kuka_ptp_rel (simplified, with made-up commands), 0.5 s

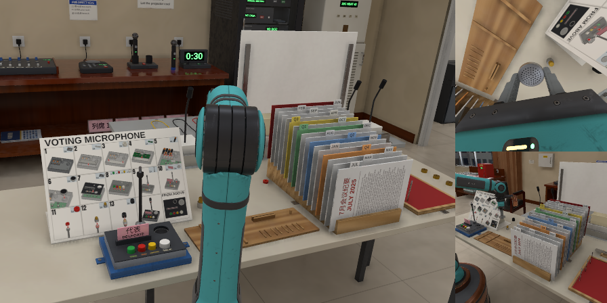R joints 4 -14 118 0 76 18, 503 -33 158, 1 -1 -100, 38 93 0, 50. Base. Camera -781 103 737, 92 -12 -37, -10 -99 7

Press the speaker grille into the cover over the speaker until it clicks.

PTP_REL {A1 -15.01, A2 -8.28, A3 2.93, A4 -0.26, A5 5.60, A6 26.46}
GRIP(39.8)
